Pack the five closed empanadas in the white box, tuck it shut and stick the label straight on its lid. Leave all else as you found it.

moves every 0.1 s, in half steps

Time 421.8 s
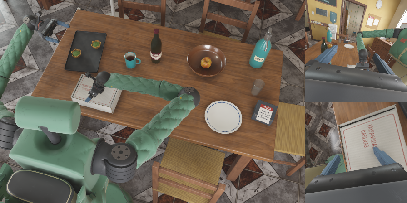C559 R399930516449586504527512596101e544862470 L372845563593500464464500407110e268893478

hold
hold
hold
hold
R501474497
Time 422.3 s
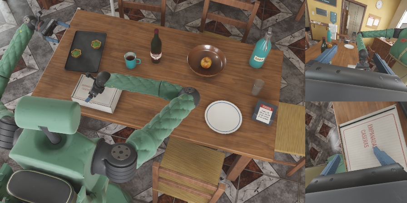C559 R399930516449586504527512596101e544862470 L372845563593500464464500407110e268893478

R503442496
R507408497e510452511
R519396493498504501497e521444503
R550416485500510504500
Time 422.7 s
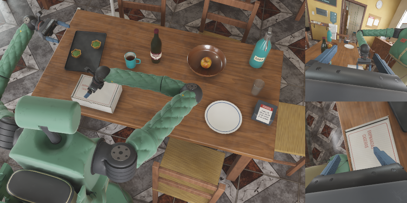C559 R400915516449586503528513595098e547853471 L372845563593500464464500407110e268893478

R585444478499516507500
R615472472498522510500
R628488471497524512496e603502390
R636496469499526512500e603500376
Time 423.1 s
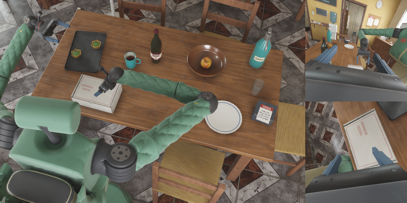C559 R418908512445583509538515591094e566850453 L372845563593500464464500407110e268893478

R636496469498526510500e597490372
R631496469498526510500e584492369
R632496471497526512496e577486364
R634496470497524512500
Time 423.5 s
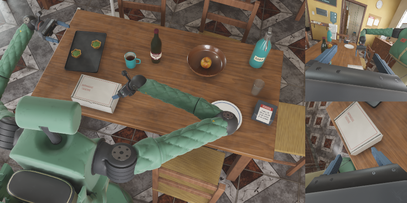C559 R449907505441578520555521581090e586847424 L372845563593500464464500407110e268893478

R636496469498524510500
R636496469498526510500
R633496468499526512496e537472367
R634496470499526512500e530466371
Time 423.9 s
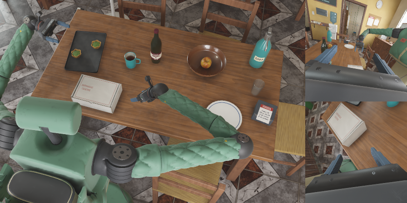C559 R473906500439574529565526571086e597842394 L372845563593500464464500407110e268893478

R638494470499526512500e522460374
R632496471498526510500
R632496471498526510496
R637496471496526511500
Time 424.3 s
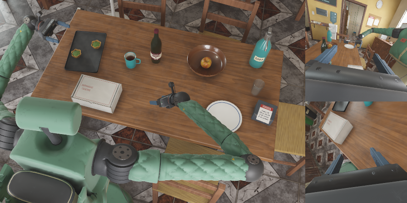C559 R502906494440570539575532557082e601834366 L372845563593500464464500407110e268893478

R637496471499526512500
R634496470499526512500
R636496469498526510496
R637494471498526510500
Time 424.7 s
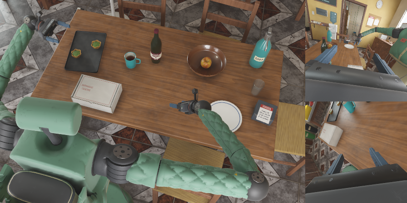C559 R534905487443565550582540540078e600826346 L373845563593500464464500407110e268893478

R637494471499526512500
R634494470499526512500
R636496469498526510496
R636494469498526510500
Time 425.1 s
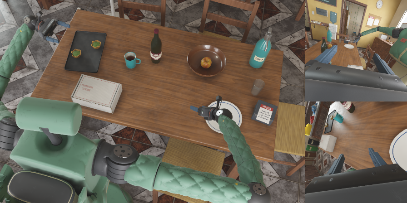C559 R562905481449562560585547524074e597819333 L373845563593500464464500407110e268893478

R634494470498528510500e493492470
R636496469498528510500e494498474
R638494468498526510496
R638492470499526512500
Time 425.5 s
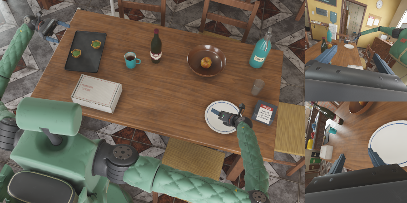C559 R591904475456559568584554507070e595816325 L373845563593500464464500407110e268893478

R634496470498526510500
R638496468498528510500
R635494467498526510496
R634494470498526510500
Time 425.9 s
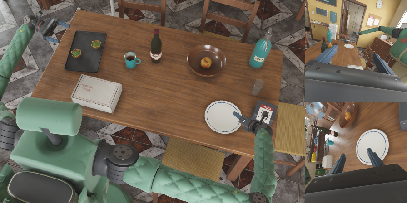C559 R620904469465557574579561491066e594815324 L373845563593500464464500407110e269894478

R638494468498528510500
R638496468498528510500
R639496467498528510496
R634494470498526510500
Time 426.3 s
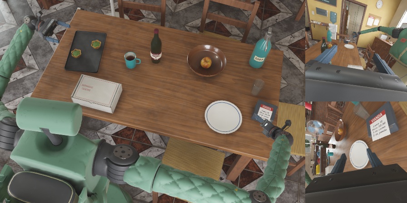C559 R649904463475555579571567476062e595817327 L373845563593500464464500407110e268894478

R636494469498526510500
R638494468498526510500
R626496471498526510500
R577496481
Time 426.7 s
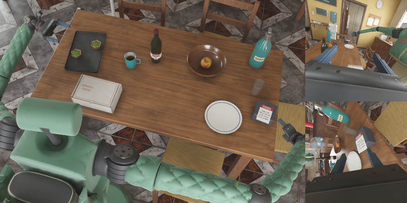C559 R677903457485555582559571463062e598821335 L373845563593500464464500407110e268894478

R527496492499508503497
R499494498500502500500
hold
hold
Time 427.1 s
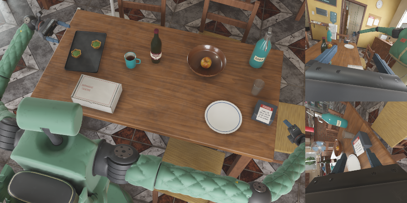C559 R681903456487555583558572461059e598822336 L373845563593500464464500407110e268894478

hold
hold
hold
hold
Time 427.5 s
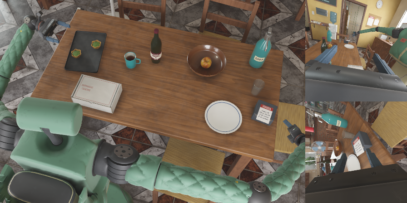C559 R681903456487555583558572461059e598822336 L373845563593500464464500407110e268894478

R494494501
hold
hold
hold
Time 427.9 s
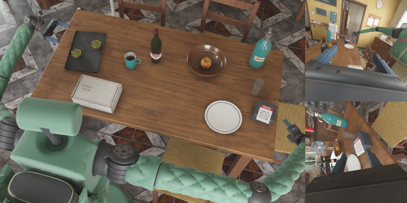C559 R681903456487555583558572461059e598822336 L373845563593500464464500407110e268894478

R474528510506514522492
R451562523514528544483
R441582530517536554500
R443578529517536554475
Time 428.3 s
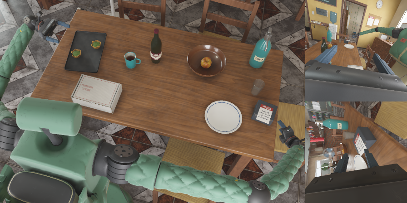C559 R673914460488546588532586460042e598824338 L373845563593500464464500407110e268894478

R443580529518536556500
R446576530517532554500
R458558538512524539500e507536548
R470540545508514521500e507534552
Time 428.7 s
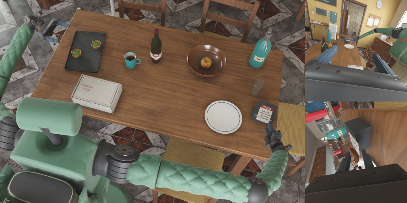C559 R663930467494533594490594467034e599830344 L373845563593500464464500407110e268893478

R483514548503506507500
R485508543501502502497 L496498497
R490498536
R491496533500500500482
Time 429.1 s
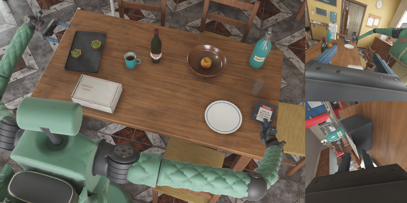C559 R660933476496531595486594469031e600833350 L373845563593500464464500407110e268894478

R494490520
R496486506500500500484
hold
hold
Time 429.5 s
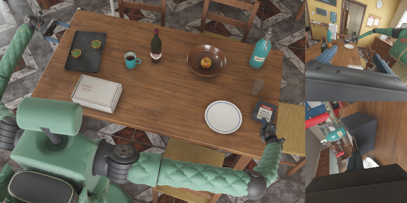C559 R660932479496531595486594469000e600833351 L373845563593500464464500407110e268894478

R496494497
hold
hold
hold
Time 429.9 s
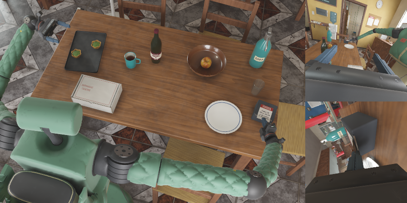C559 R660931479496531595486594469000e600833351 L373845563593500464464500407110e268894478

R493488490 L507532477503496516492
R489478481 L514564456509492533483
R485464467 L516582441512488543500
R481452460 L514578440512488543492
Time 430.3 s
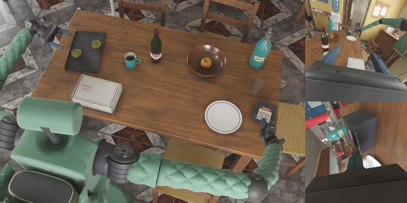C559 R659929477496531595486594469000e599830346 L375854557593516468468498405093e260889473

R473444457 L516580444511488541500
R463440460 L517580448511488541492
R436448477 L515582448510488544500
R409460499501498502500 L513580447510488544491
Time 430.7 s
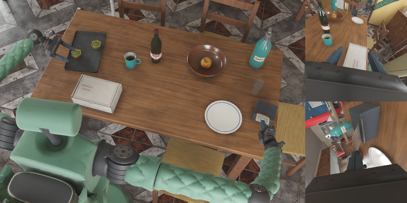C559 R651917468496531595486594469000e597822333 L380873544585549479478496402077e250881467

R384472517502496504500 L512580446512490543500
R374478524502496504500 L512578446511490541492
R365482528502496504500 L512578446512488543500
R367482528503498505500 L511570448510488540500
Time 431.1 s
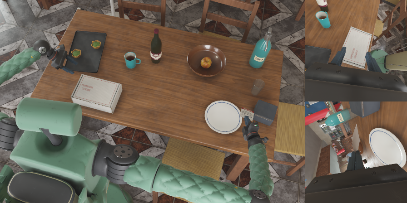C559 R629913472494530595485594469000e595818327 L382888535570571488486498401060e245875466

R363482529503498505500e499510494 L505544464508492525500e510500511
R366482530502496504500 L500514487502498510500e511508508
R364480531504496503500 L496500497
R365484528502496504500
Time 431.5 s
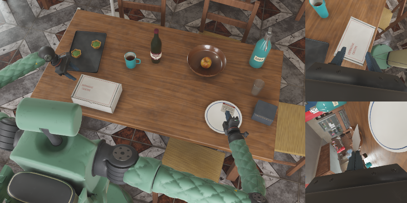C559 R599910479492529595482594470000e595819325 L384896529558581494490500400060e246875467

R363482529502496504500
R365482528502498504500
R367482528502498504500
R369482527502498504500
